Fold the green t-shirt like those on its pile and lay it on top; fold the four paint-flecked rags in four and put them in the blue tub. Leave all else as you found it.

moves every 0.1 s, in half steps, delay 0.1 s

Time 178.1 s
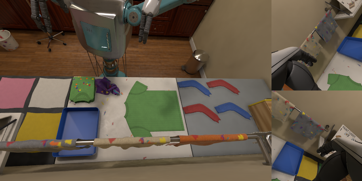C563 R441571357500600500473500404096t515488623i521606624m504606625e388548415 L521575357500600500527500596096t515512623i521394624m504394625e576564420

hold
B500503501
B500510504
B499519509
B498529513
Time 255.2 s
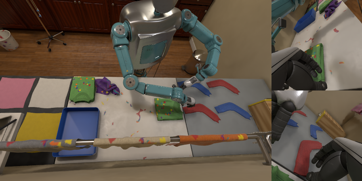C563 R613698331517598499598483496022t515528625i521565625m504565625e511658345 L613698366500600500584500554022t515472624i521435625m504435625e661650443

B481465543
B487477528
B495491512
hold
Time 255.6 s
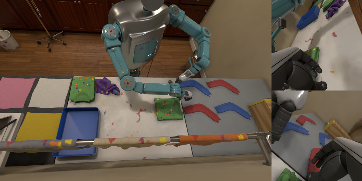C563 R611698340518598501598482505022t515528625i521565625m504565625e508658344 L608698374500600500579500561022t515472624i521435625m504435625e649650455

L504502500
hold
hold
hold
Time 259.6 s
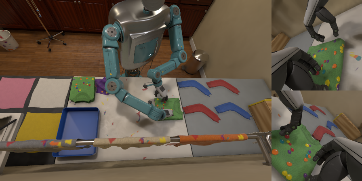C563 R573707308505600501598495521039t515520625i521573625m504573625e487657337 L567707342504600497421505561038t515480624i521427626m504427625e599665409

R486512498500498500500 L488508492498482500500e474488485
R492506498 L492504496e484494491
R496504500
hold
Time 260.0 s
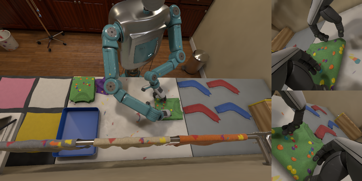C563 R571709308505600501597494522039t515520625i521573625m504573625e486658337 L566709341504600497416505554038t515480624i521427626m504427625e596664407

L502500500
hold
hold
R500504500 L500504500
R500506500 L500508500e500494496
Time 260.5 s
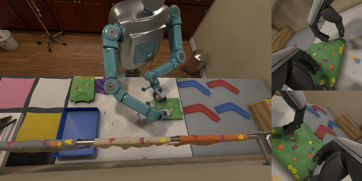C563 R571709308505600501597495522039t515520625i521573625m504573625e486658337 L566709341504600497416505554038t515480624i521427626m504427625e596664407

R498512500500500498500 L500514500500500498500e500490494
R496518498 L500516500e500492496
R496522498500500498500 L498522500498500498500e496502500
R498524500500500496500 L500524500498500496500
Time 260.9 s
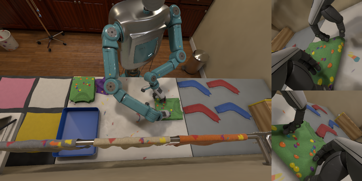C563 R570712308506600501597493522039t515520625i521573625m504573625e485660338 L566712341506600496416507554038t515480624i521427626m504427625e596663406

R496526500 L500526502498500496500
R496524498502500496500 L500524500
R498522498 L498522500498500498500
R498520500500500498500 L498520500498500498500
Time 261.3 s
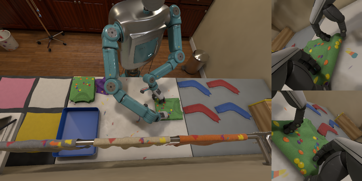C563 R570717307509600502597491522039t515520625i521573625m504573625e486662340 L566717341508600495416509554038t515480624i521427626m504427625e594665407

R498516500500500498500 L500516500
R498510500 L500510500
Rm500500501 L500506500
R498506500 L500506500500500500500
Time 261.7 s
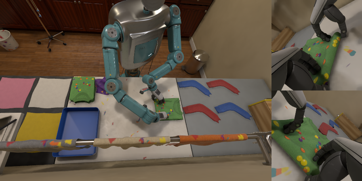C563 R569719308510599502597489522038t515520625i521573625m504573625e486663340 L566719341509599494416510554038t515480624i521427625m504427625e594666407

Rm500501501
hold
hold
R502506500t500506500i500495500m500495500 L504504498502500502500t500495500i500505500m500504500
R506508500500500504500 L506506496502500504500
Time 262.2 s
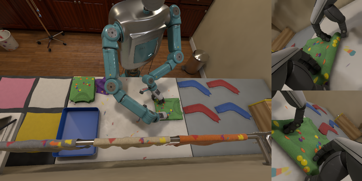C563 R570719308511599502597489522037t515521625i521573625m504572625e486663340 L566719341509599494416511554036t515479624i521428625m504428625e594666407

R506508500 L508506496t500495500i500505500m500504500
R504506500t500505500i500495500m500496500 L506506496t500495500i500505500m500504501
R504508500t500505500m500496501 L506506496i500505500m500504501
R506508502t500505500i500495500 L506506496t500495500i500505500m500504501
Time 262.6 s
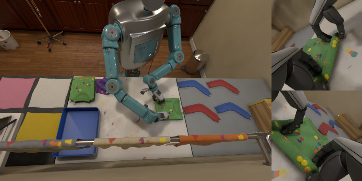C563 R571719308510599502597490522026t515526625i521567625m504566625e487663340 L567719340508600494416510554026t516474625i521434626m504433625e594665407

R506508502t500506500i500495500m500496501 L506508496t499495500i500506500m500505500
R506508500t500506499i500495500m500496500 L506508496t499495500i500506500m500505500
R506508500t500506499i500495500m500496500 L506508496t499495500i500506500m500505501
R504508500t500506499i500495500m500496500 L506508496t499494499i500507499m501505500
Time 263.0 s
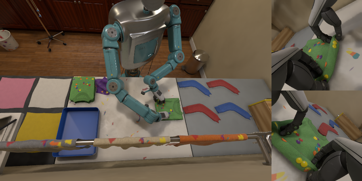C563 R572719308510599502597490522016t515531625i521562625m504561625e488663340 L568719340508600494416510554017t516470625i521438626m504438625e595665407

R504508500t500505500i500495500m500496501 L506508496t499493499i500507499m501505500
R504510500t500505500i500494500m500496501 L506508496i500506500m500505500
R506510502t500505500i500494500m500496501 L506508496t500495500i500506500
R506510502t500502499i500493499m500495500 L506508496t500494499i500506499m500505500
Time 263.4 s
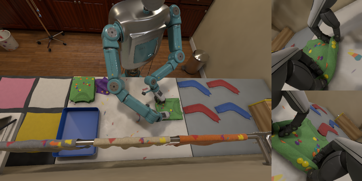C563 R574719308510599502597490522009t515532625i521557626m504556625e490663340 L569719339508600494416510554007t515467625i521445626m504444625e595665407

Ri500493499m500495500 Lt500499500i500507499m500505500
Ri500493499m500494500 L504510500i500507498m500505500
Ri500494499m500495500 Lt500496499i500505499m500501500
Rt500511498i499495498m500498499 Lt501481494i499509496m501504497
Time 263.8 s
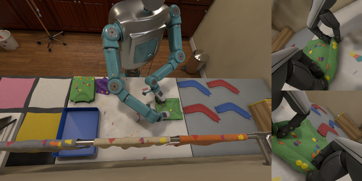C563 R575718309510599502597490522008t516529625i522551626m504552626e491663341 L570719338508600494416510554006t516469626i522449626m504447626e596665407

Rt502525492i498487494m500494496 Lt502469488i498516492m501508495
Rt503537485i497479490m501490494 Lt504461482i497522488m501512494
Rt504539482i498476488m501488494 Lt504463482
hold
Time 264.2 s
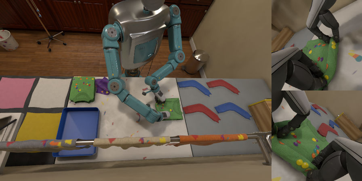C563 R575719309510599502597490521005t516532625i521551626m505552625e491663341 L570719338508600494416510554001t515465625i521449625m504448625e596665407

Rt504538482 Li498523488
Rt504539482i497476487m500487493 Lt504463482
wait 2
Li498524488
hold
R498506500 L502502500
R500496500e496492494 L504492502502500498500
R504484500500500500500 L508480502500500498500m500512494
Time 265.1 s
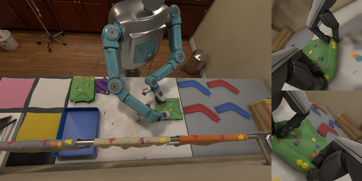C563 R574718309509600502597490521004t516532625i522551626m505552625e490662340 L570718339508600495416509554001t515464625i521449626m504448625e596665407

R508474500500500498500 L508468500498500496500
R508468500502500496500 L508462500e514480492
R508464500502500496500 L508460502498500496500t505463482i498525487
R510462500500500496500 L510460502498500496500
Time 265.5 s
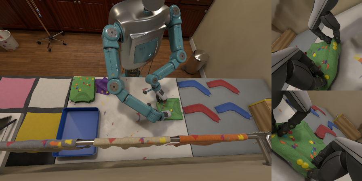C563 R576713309511599503597489521004t516532625i522550626m505552625e489660339 L572712339510599494416512554000t515464625i521449626m501448625e599661406

R512460500500500496500 L514458502498500496500
R514458500502500496500 L516456503e522476495
R516458503502500496500 L518454505498502498500e528466493
R518456503500502496500 L522454505498504496500e534462495
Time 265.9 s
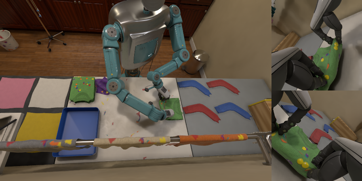C563 R579704309514599503597486521004t516532625i522550626m505552626e490657337 L574703339512599492417514554000t515464625i521449626m501448625e604657405

R518454503500504496500 L526454507498506496500e536468499
R520454505500506496500 L528454507498508498500
R522452505500508496500 L532454507500508498500
R522452505502510496500 L536452507498510498500
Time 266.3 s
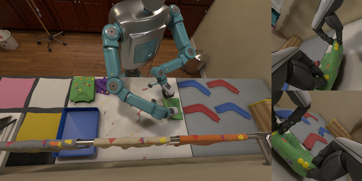C563 R583695310517599503597483518004t516532625i522550626m505552626e490654336 L580693341514598490420517558000t515464625i521449626m501448625e612651406

R522452507502512496500 L536452509498512498500
R524452509500512496500 L536452509498514498500
R524452509500514498500 L538454509500514496500
R522452507500514498500 L538456509498514496500e545470521
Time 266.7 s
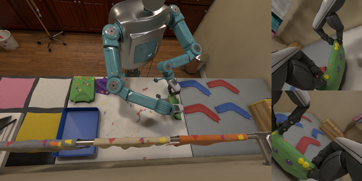C563 R587685311519598502598481509004t515533625i522550626m505552626e491651335 L588683342515598487426519564000t515464625i521449626m501448625e621646410

R520454509500514496500 L536458509498514498500e545470525
R518458509500514496500 L536458509498514498500e543472527
R516458509500516496500 L536458509498516498500
R516460511500516498500e500480492 L536462509498518498500
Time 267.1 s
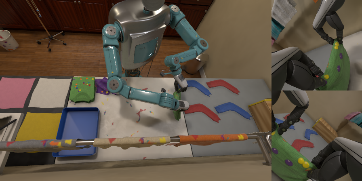C563 R592675313521598500598479499004t515533625i522550625m505553626e492648334 L595674344515598484433522571000t515464625i521449626m501448625e630640415

R516460513500518498500 L534462507498518500500
R514462514500520498500 L534464507500518500500
R514464514498520498500 L534464507498520498500
R512466514498520498500 L534466509498522498500
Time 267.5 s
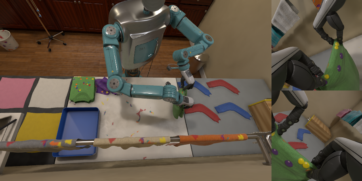C563 R595667315523597497596477485004t514533625i522550625m505553626e493644333 L602666346513597481444523579000t515464625i521449626m501448625e638636423

R511466516500522496500 L532470509498522500500
R511470516500522498500 L532472507498520500500
R512472514500522498500 L532472507498520500500
R510472514500522498500 L530474507500520500500
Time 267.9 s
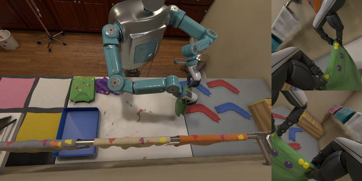C563 R597661318523597493593476473004t513533625i522550625m505553626e494642333 L608660347511597478455525586000t515464625i521449626m501448625e643634429

R507474516500520498500 L528476507500520500500
R507478516500520500500 L526478505498520500500
R506480512498518500500 L526482505498518500500
R506480512498516500500 L524484505500516500500
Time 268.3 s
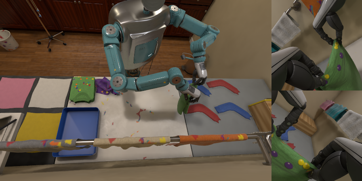C563 R599655321523597489587475457003t513533625i522549625m505553626e499640333 L615655348508597476470526592000t515464625i521449626m501448625e649632439

R504484512500516500500 L520486505500514500500
R504488508500512500500 L514490502500510500500
L508496502500506500500
R500498500500502500500 L502498500
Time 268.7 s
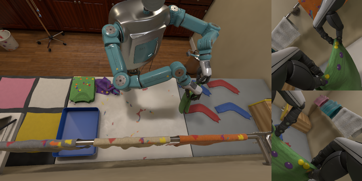C563 R600652323522597486582474449003t512533625i522549625m505553626e501638334 L618652349505597475478526594000t516464625i521449626m501448625e650631443

hold
hold
hold
hold
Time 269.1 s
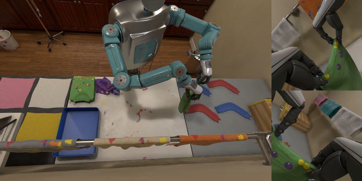C563 R600652323522597486582474449003t512533625i522549625m505553626e501638334 L618652349505597475479526594000t516464625i521449626m501448625e650631443

hold
hold
hold
hold
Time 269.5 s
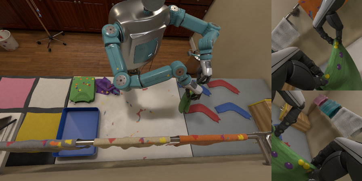C563 R600652323522597486582474449003t512533625i522549625m505553626e501638334 L618652349505597475479526594000t516464625i521449626m501448625e650631443

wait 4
B498497495
B495489485
B490480473
R494498498500500498500 L494498498500500498500 B486472462
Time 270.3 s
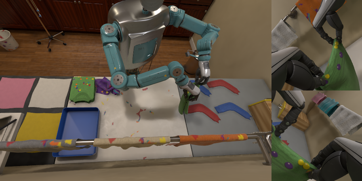C563 R590652319521597485580475445003t512533625i522549625m505553626e491638334 L610652344504597475483526595000t516463625i521449626m501448625e645631437

B482466453
B478460444
B475454436
B472450430
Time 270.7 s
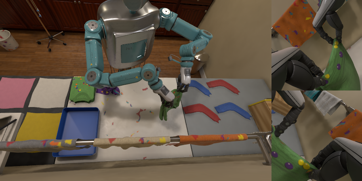C563 R554652310519597482571474435003t512533625i522549625m505554626e465638337 L577652332501597474496526597000t516463625i521449626m501448625e629631422

B470447426
B469445424
B469445423
B469446424
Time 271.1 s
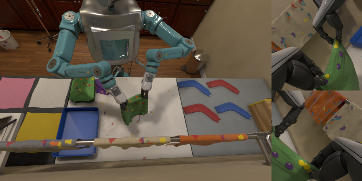C563 R486652306514597478552474419003t511533624i522549625m505554626e401638358 L514652321494597475521526594000t516463625i521449626m501448625e583631393

B470447426
B472450430
Ri497478489 B474455436
R502500500 B478460444
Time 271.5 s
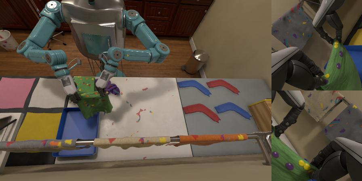C563 R430652317510596475533474409003t510533624i521548625m505554626e359638385 L460652326489597477541525588000t516463625i521449626m501449625e544631380

B482466453
Ri497478488m500484492 B486472462
B490480472
Rt510539482 B494488484
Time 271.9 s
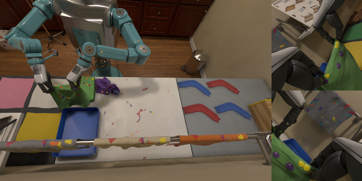C563 R402652327507596474523474406002t509533624i521548625m503553626e341639401 L433652333487597478551526582000t516463625i521449626m501449625e524631377

hold
Rt510540482
hold
hold
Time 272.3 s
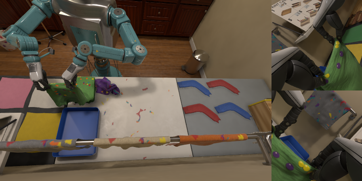C563 R399652328506597475521474406002t509533625i521548625m501552626e336638406 L430652333486597478552526582000t516463625i521449626m501449625e519631377

Ri496477488m504485493
L500500502
Rm503484492
L500500500
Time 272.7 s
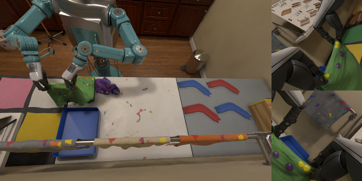C563 R398652329506597475521474406002t510533625i522547625m506553627e336638406 L430652334486597478552526581000t516463625i521449626m501449625e519631377

hold
hold
hold
hold
